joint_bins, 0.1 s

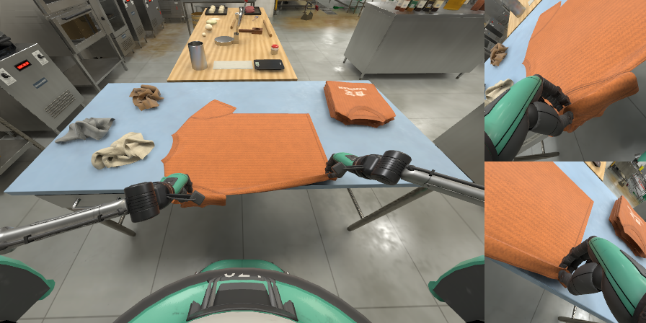R joints 26 82 -50 120 36 -43 56, 431 -323 838, 0 0 -100, 100 2 0, 0, tips 16 47 121, 20 60 126, 4 57 125, -12 53 122, -27 55 109. L joints 27 69 -62 139 14 -70 76, 347 182 840, -1 0 -100, -100 -1 1, 1, tips 16 -42 122, 22 -58 125, 4 -58 124, -12 -53 122, -28 -56 109. Torso joints 290. Base. Head 0 48. Camera 112 0 1337, 61 0 -79, 0 -100 0

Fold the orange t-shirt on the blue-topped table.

129 128 128 128 132 126 125 0 128 126 129 128 130 128 127 129 127 128 128 128 128 127 128 130 127 129 127 133 127 125 0 128 128 128 128 128 128 128 128 128 128 128 128 128 129 128 128 128 128 128 128 128
